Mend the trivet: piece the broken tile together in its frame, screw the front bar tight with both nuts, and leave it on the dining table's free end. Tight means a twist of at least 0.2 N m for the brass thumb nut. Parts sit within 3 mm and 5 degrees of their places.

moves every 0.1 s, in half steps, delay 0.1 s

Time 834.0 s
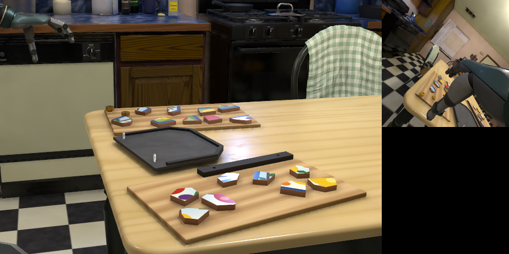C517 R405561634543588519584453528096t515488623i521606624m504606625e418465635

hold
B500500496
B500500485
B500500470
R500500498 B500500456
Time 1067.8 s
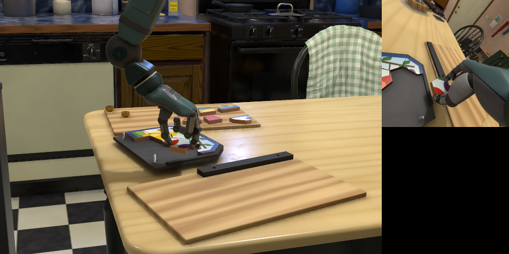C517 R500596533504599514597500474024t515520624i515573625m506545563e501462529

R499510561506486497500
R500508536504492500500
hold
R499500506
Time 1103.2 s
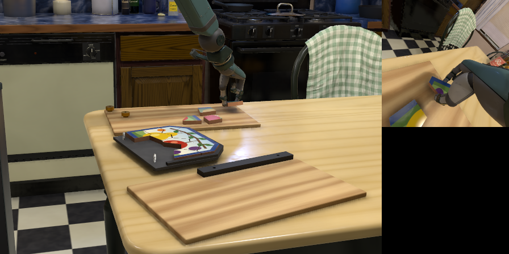C517 R538599652493600505580502559022t515522624i515572625m506545563e477481589

R486442451504546534500
R478462430504558540500
R468482415503564542500
R465494407501566540500
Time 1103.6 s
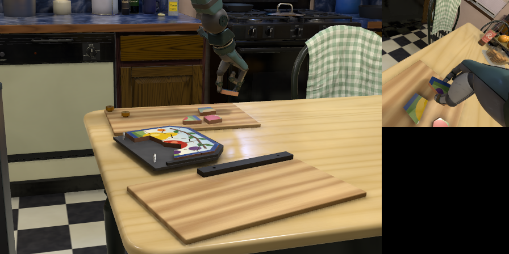C517 R532590639471594516594524525022t515522624i515572625m506545563e482463587

R463500404498568538500
R463502402498570536500
R461502402496572535500
R460502400494574533500
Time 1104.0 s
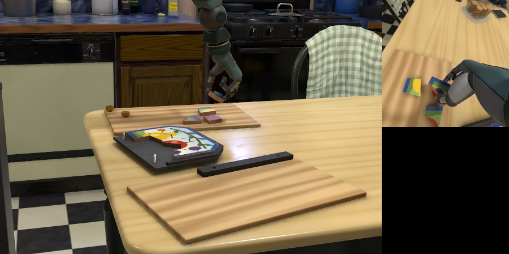C517 R524590620460585533585548479022t515522624i515572625m506545563e485454582

R459504400491574531500
R457504402489574529500
R457502404487576528500
R457500402485576528500
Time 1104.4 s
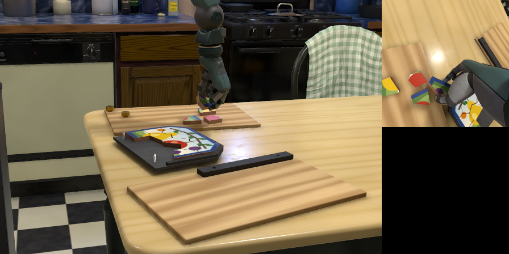C517 R515590600465580549549560437022t515522624i515572625m506545563e489448575

R455500404483576526500
R453500407481576524500
R453500409478576523500
R454500411476576523500
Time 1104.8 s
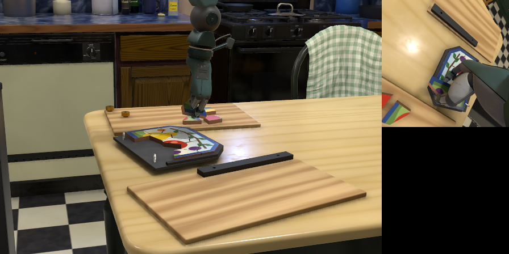C517 R506590580480582553497554416022t515522624i515572625m506545563e493445567

R452500413472578523500
R454500415470578521500
R454502417468576522500
R455506419466574522500
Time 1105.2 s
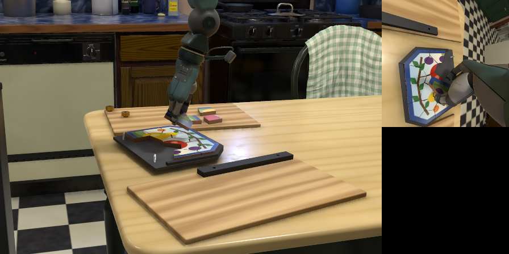C517 R497590561494590543444532424022t515522624i515572625m506545563e496446557

R459514426464572522500
R467528439464566520500
R477532456468552518500
R487528475475536513500
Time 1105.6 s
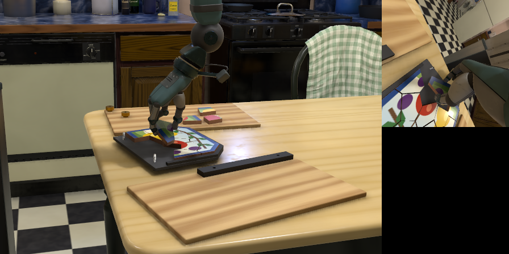C517 R490595546496598521411506455022t515522624i515572625m506545563e500455548

R493518491485518508500
R498508498494506503500
hold
R500498500
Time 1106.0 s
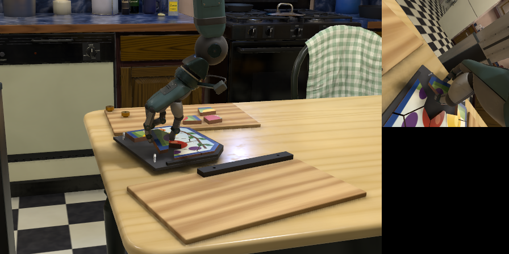C517 R489598544494599515407500462022t515522624i515572625m506545563e500459548

R500498500500500500500
hold
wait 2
R498502500
R498506502
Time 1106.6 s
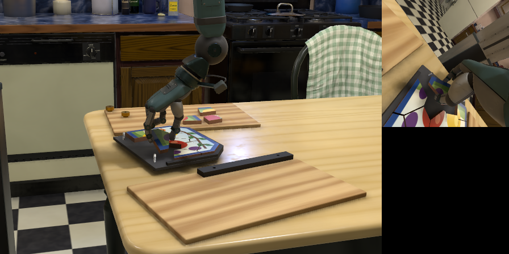C517 R489598545494599515407500462022t515522624i515572625m506545563e500459548

R498514502
R498522502498500500500
R500528500
R500530500t500509499i501489498
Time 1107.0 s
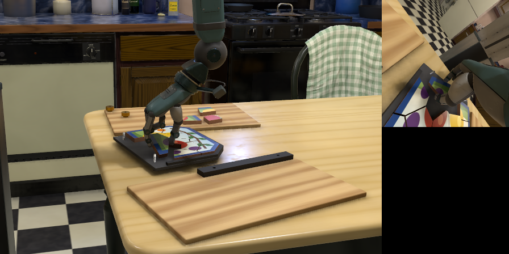C517 R489602545494599514407500462022t515522624i515572625m506545563e500463549

R500522500500500498500t500503500i500496500
R500514500t500499500i500501500
Rt500497500i500504500
Rt500496500i500505500
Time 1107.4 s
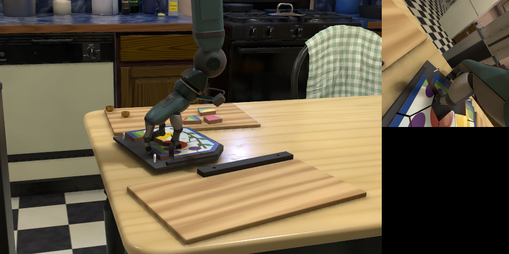C517 R489606545495599514407500463025t515519625i515573625m506545563e500466549

hold
R500498500m500499504
R500490500m500500506
R500480500m500500506
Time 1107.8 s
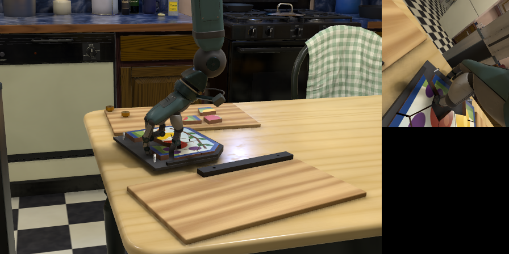C517 R489605545495599514407500463029t515517625i515577626m506544567e500466549

R500462500m500500506
R500448498504496502500m500499505
R502460498512486503500
R502484496523474503500m500500502
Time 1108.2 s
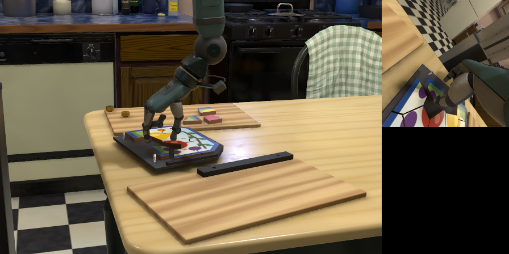C517 R489596545493598518409501458029t515516625i515577626m506543573e500457548

R502498496533464504500
R504502496539456504500
R506502497543452503500
R506504499543450503500
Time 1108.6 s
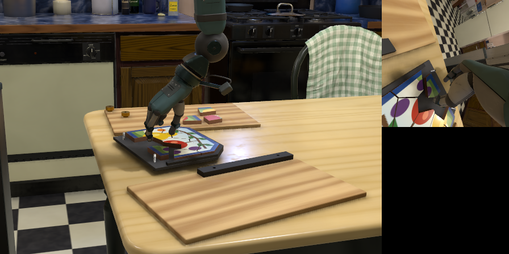C517 R489596545482590540425514435029t515516625i515577626m506543574e501456543

R506504499543450503500
R506504499542450501500
R506504501542448501500
R504504504542446501500
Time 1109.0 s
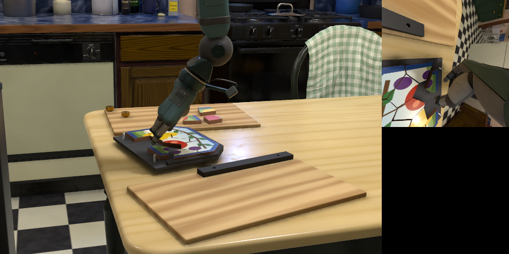C517 R490596546462574555453536419029t515516625i515577626m506543574e501458539

R506504503542446499500
R508504503540446499500
R507504505540444501500
R505504506540442501500
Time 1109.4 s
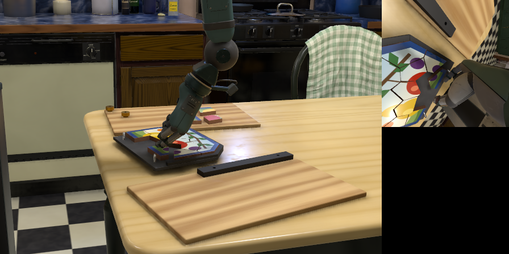C517 R490596547438556554486560422029t515516625i515577626m506543574e501462538

R507504507542440499500
R507502507542438499500
R505502509540438501500
R505502509540436501500
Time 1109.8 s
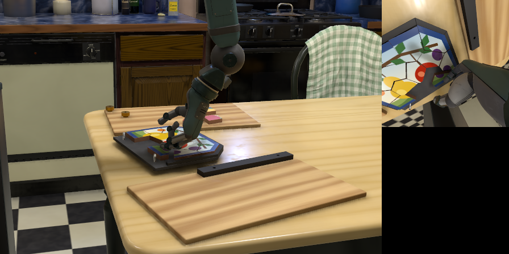C517 R491596548417542536517581444029t515516625i515577626m506543574e501465540

R505502509540436501500
R503502510540434501500
R501500512538434502500
R501500512539432504500
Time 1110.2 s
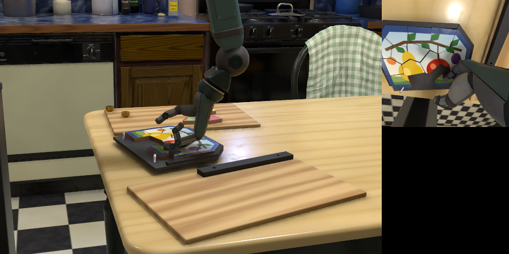C517 R491597549406535503534593484029t515516625i515577626m506543574e500468545

R499500512539432504500
R497500510539432504500
R497498510539430506500
R497498510537430508500
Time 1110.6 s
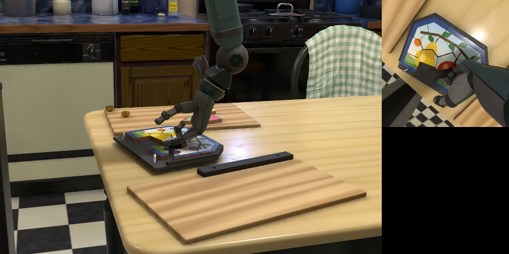C517 R491596550414536465528592527029t515516625i515577626m506543574e499468551

R495498511537430508500
R495496509537430508500
R493496507537430508500
R493496507537430508500
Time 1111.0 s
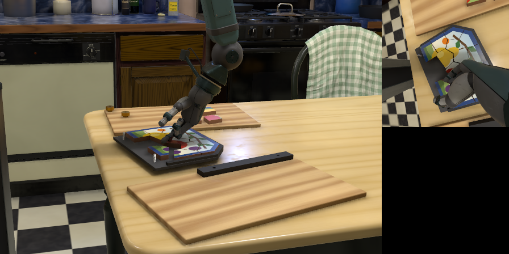C517 R491596552437546437499581559029t515516625i515577626m506543574e498467557

R493496507537430508500
R494494505535432510500
R492494503535432510500
R492496503535432510500
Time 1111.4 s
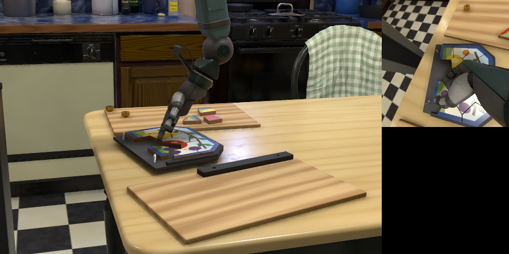C517 R491596552470561427461562568029t515516625i515577626m506543574e496463562

R492496503534434512500
R494496501534434512500
R496494498534436512500
R496496498533436510500
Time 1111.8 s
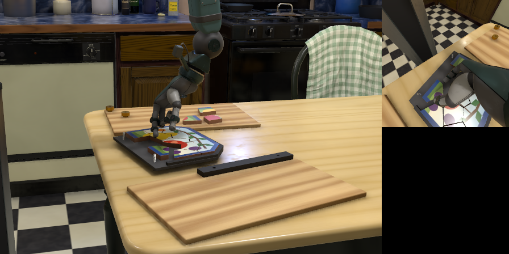C517 R490596553498577437426541553029t515516625i515577626m506543574e495459565

R496496498533438510500
R496498496529442511500
R498504496523456509500
R500514498515472506500
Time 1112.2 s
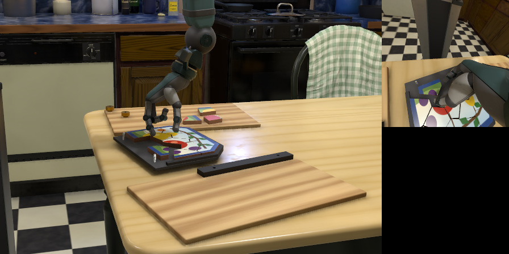C517 R490596553514590458407526526029t515516625i515577626m506543574e495456565

R498528500506486503500
R498534500
R498524500
R500508500
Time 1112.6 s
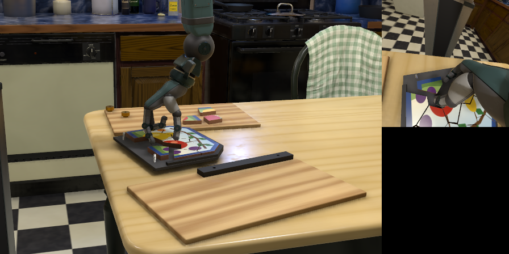C517 R490602553515591461405524521029t515516625i515577626m506543574e495461565

hold
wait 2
R500506500
R500512500
hold
